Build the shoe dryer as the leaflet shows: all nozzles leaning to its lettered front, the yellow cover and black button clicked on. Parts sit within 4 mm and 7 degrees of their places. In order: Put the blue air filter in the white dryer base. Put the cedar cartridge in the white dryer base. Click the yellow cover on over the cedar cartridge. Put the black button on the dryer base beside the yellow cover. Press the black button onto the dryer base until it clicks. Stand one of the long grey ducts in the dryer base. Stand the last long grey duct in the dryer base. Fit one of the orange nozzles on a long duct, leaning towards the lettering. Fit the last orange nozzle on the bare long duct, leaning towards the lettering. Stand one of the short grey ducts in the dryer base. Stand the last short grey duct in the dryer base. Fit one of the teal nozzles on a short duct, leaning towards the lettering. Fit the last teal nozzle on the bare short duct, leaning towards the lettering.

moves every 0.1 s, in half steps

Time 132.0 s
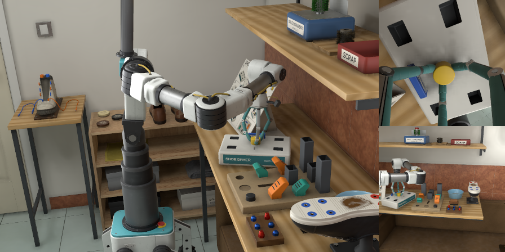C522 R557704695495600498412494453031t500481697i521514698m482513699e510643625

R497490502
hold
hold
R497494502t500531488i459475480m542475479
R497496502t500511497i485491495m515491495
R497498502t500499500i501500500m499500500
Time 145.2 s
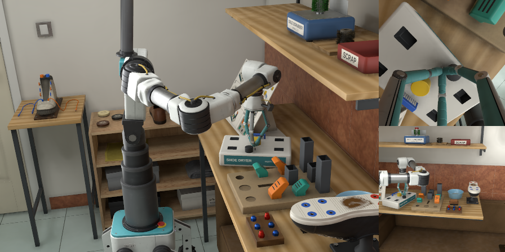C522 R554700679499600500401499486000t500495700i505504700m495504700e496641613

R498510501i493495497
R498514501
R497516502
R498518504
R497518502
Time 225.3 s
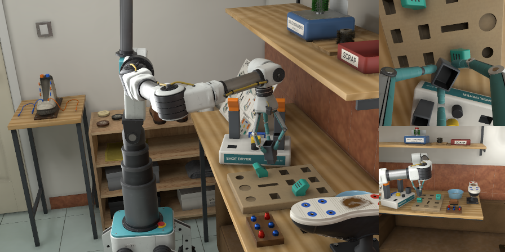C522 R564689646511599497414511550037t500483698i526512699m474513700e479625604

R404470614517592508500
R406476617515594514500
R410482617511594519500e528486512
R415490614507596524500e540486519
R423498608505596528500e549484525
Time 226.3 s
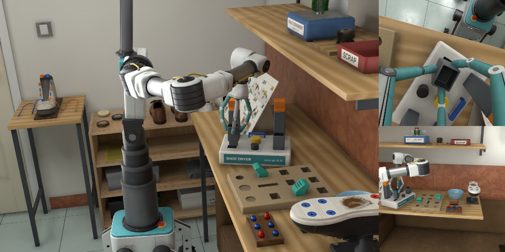C522 R533688686485599505516498599037t500483697i526512700m474514699e492622611

hold
R494500509
hold
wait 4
R498498501
Rt501506499i474493493
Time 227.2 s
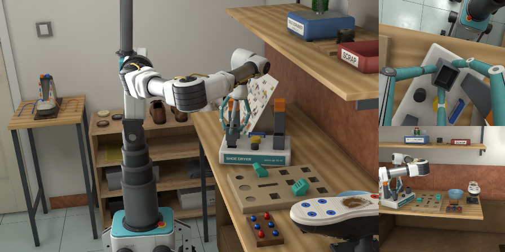C522 R532689688483598505520498598037t500483697i526512700m474514699e494622611

hold
R498498501t501506498
Rt501507498
Rt501506498
Rt501506498
hold
R497500502499504496500t501506499
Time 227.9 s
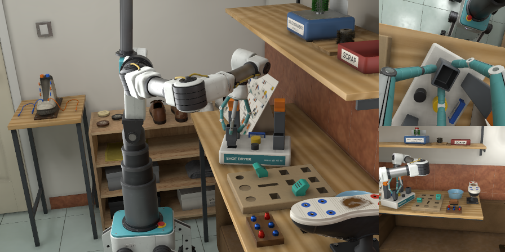C522 R532689688483598505520498598037t500483698i526512700m474514699e493622611

R496504505500508493500t501506499
R496508505t501506499
R498510504t501506498
R497514502t501506498
R498514501t501506498i474494493
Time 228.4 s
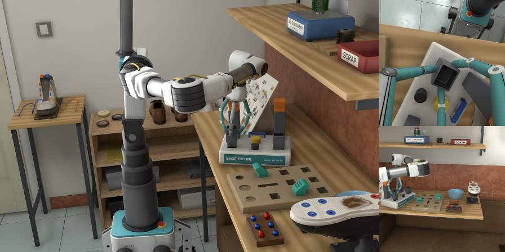C522 R532691688486599506524497597037t500483698i526512700m474514699e492623611

R497514502t501506498m526492492
R498512501t501506498
R499514503t501506498
R498514501t501506499
R497514502t501506499
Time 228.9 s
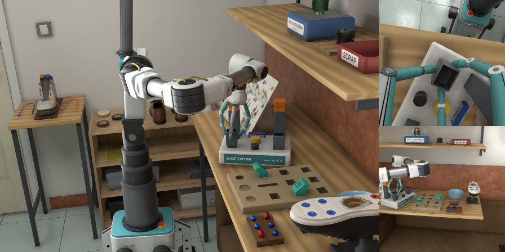C522 R532694688486599506524498597037t500483698i526512700m474514699e492624610

R497512502t501506498
R497512502t501506498
R499512503t501506498
R499514503t501506498
R499514503t501506498
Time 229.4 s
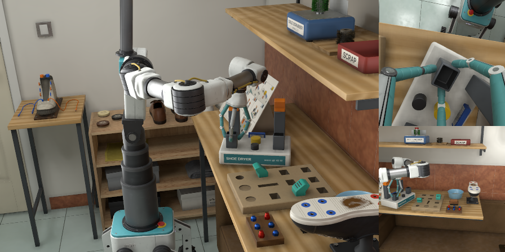C522 R532697688486599506524497597037t500483698i526512700m475514699e492625610

R498516501t501505498
R498498501t501506498
Rt501506499
Rt501506499i473495493m525493493
Rt501506499
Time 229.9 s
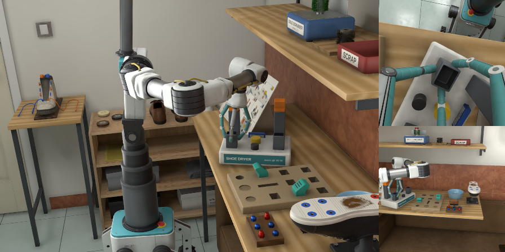C522 R532697688486599506524497597037t500483698i527512700m475513699e492625610

Rt501506498
Rt501506498
Rt501505498i476492493m523492493
Rt500502499i488497497m512497497
Rt500500501i500501500m500500501
Rt500499500i501501500m499501500
Rt500499500i501501500m499501500
Rt500498500i501501500m499501500
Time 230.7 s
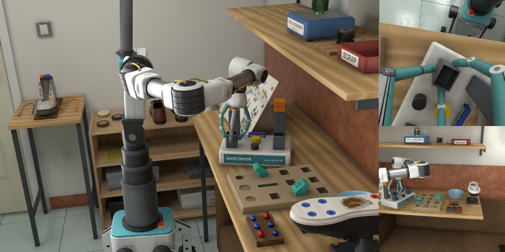C522 R532697688486599506524497597042t500481698i529513700m473515699e492625610

Rt500497500i502502500m498501500
R497496502t500486501i506506500m493505500
Rt500484501i506506500m492506500
Rt500488501i503504500m495504500
Ri499501499m500501500
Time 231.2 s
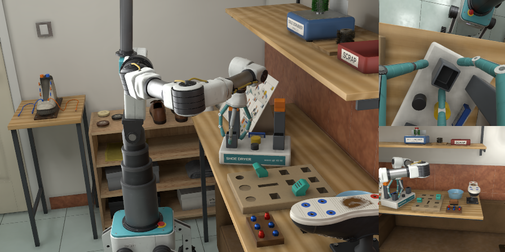C522 R532697688486599506524497597064t500465699i535519700m465520699e492625610

Rt500498500i498500500m502499500
hold
R499496503m502499500
hold
R501486502
R503470501
R504458492499492496500
R508454480502482492500i499500500
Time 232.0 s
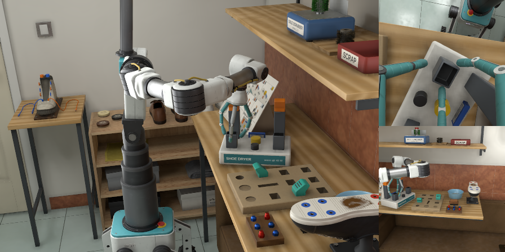C522 R533694688486599506524497597062t500463699i533519700m468519699e492624610

R513458462503462483500t500503500i496498499m503498500
R517462443506442477500t500508499i489494498m510494499
R519466429506424469500t500503499i496497499m504498499
R522474419505414468500t500497501i504502501m497502501
R525482415502410467500t500495501m494503501
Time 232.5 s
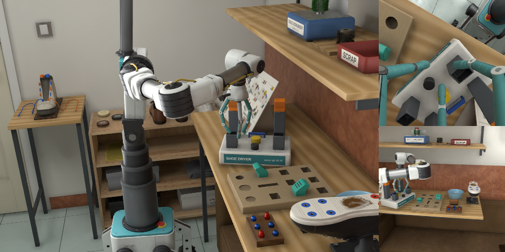C522 R537687677500600507485493599052t500466699i528516699m472516699e481625604

R525490413497408468500
R525498413495408467500
R526504410489408466500
R525512413486408466500
R523520417484410465500
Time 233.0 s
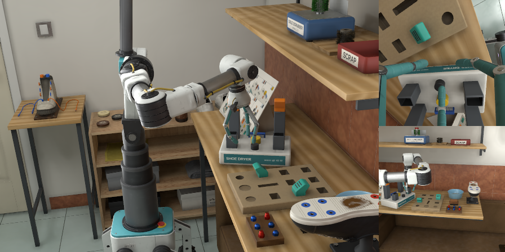C522 R544687660516598509430505572060t500464700i532518700m469518700e464629598

R522528422478410464500
R521534428474412462500
R518542437469414461500
R517550447466416460500
R520562462465428463500
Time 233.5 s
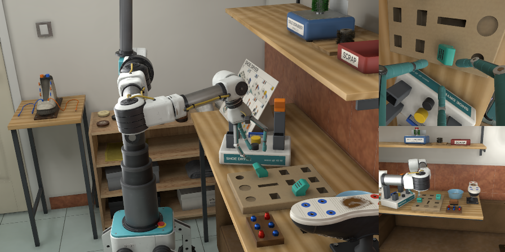C522 R550694645535593508407533518060t500464700i532518700m469518700e447632596

R526574478470442470500
R529576492478462479500
R530570501
R522550504
hold
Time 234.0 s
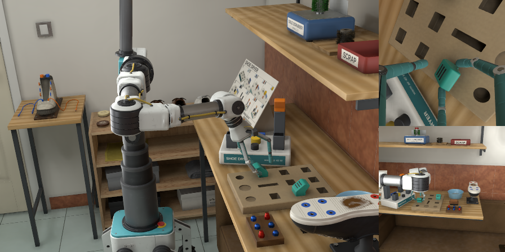C522 R556707642546589506412546488060t500464700i532518700m469518700e445633595

R505510504
hold
hold
hold
Rt500501500i499500500m501500500
Rt500506500i494497500m506497500
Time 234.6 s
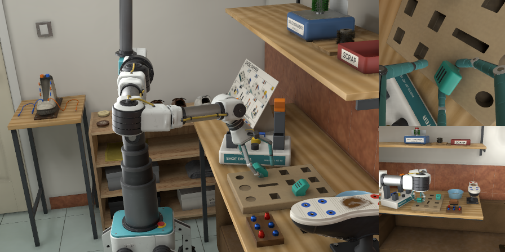C522 R557709643546589506412547488059t500464700i531518700m469518700e446633596

Rt500512500i490494500m510494500
Rt500512500i489494500m511494500
Rt500512500i500500499m500500499
Rt500512500i500501499m499501499
Rt500502498i490496497m509496497
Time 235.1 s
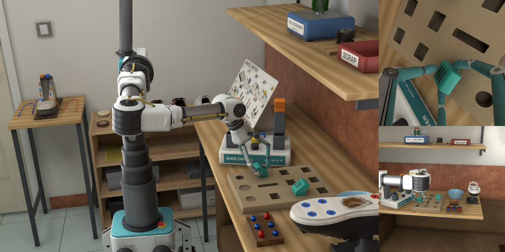C522 R557709643546589506412547488039t500483700i527515700m473515699e446633596

Rt500505496i481490495m519490495
Rt500510495i474486492m527486492
Rt500512495i473487491m527487491
Ri473489491m527489491
Rt500509497
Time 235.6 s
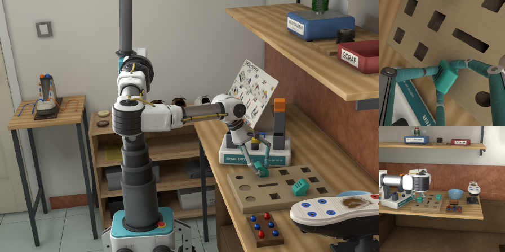C522 R557709643546589506412546488031t500487696i524510699m475509699e446633596

Rt500508498
R498484501m528490491
R498462501i472490491
R505438507499496496500
R513422515500488493500
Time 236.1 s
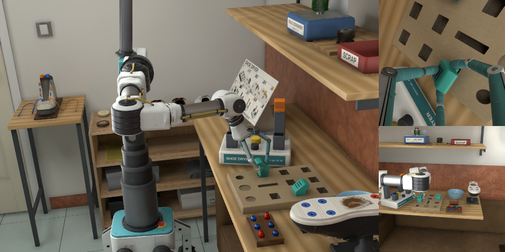C522 R557703643547588507413547488031t500487696i524509699m475509699e445632596

R524412527501472487500
R533406538501450480500
R540406548502432472500i472491491
R543414556506422469500m528491491
R545424566507418471500
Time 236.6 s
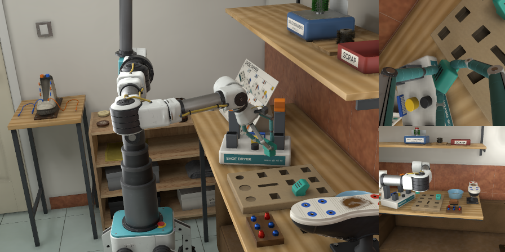C522 R564686652553581527430559459031t500487696i524510699m475510699e445632596

R549436578508418476500
R551448589504418485500
R554460597501416494500
R554470601493418505500e656488534
R552480600486420515500
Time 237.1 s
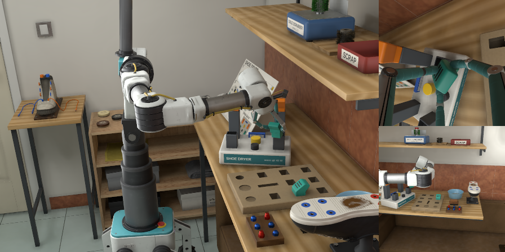C522 R573678669537577552462564433031t500487696i524510699m475510699e464631598

R543488587480432516500
R528496566480448516500
R515500540483468511500i471492491
hold
R500498507494494502500m529492491
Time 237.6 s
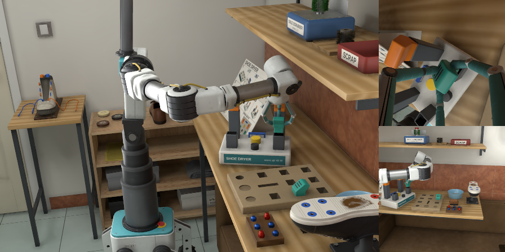C522 R577678681511585551482552417031t500487696i524510699m475510699e488628608

hold
Ri472491491
Rt500507498
R497498502500500500500
R497500499503498501500
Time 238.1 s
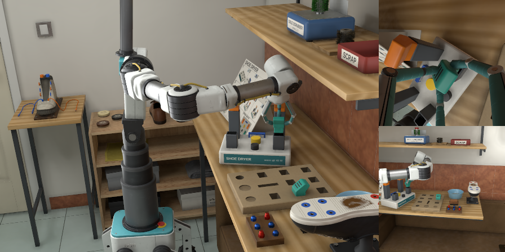C522 R577678681511586550483552416031t500487696i524510699m475510699e489628608

R498504497506498498500m529492491
R499506491508498497500i471492491
R498508494508498497500
R498506497
R498508501m529493491
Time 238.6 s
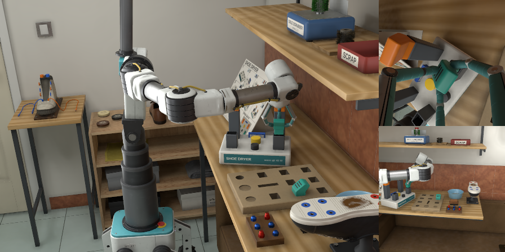C522 R578680680511583554484555418031t500487696i524510699m475510699e487629607

R497510502
R497512502
R497512502
R498512501
R498512501
